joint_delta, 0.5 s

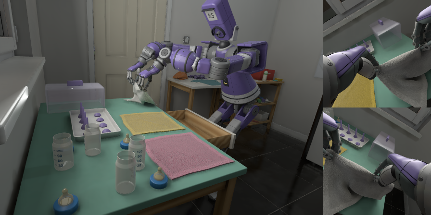R joints 128 44 -103 88 -110 50 -124, 655 -168 907, 0 15 -99, 100 1 0, 0, tips 17 45 122, 22 60 126, 3 56 125, -13 51 121. L joints 109 18 -75 80 48 -73 65, 653 -11 907, 0 -16 -99, -100 -1 0, 1, tips 16 -43 123, 20 -59 126, 5 -58 125, -12 -52 122. Torso joints 356. Base. Camera 1076 985 1142, -46 -84 -30, -89 46 7

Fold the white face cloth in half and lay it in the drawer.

R515513505526504519505500t501522489i498480492m501492496r500500500 L508508507527506477508499t502477488i499519492m500508496r500500500 B500500500
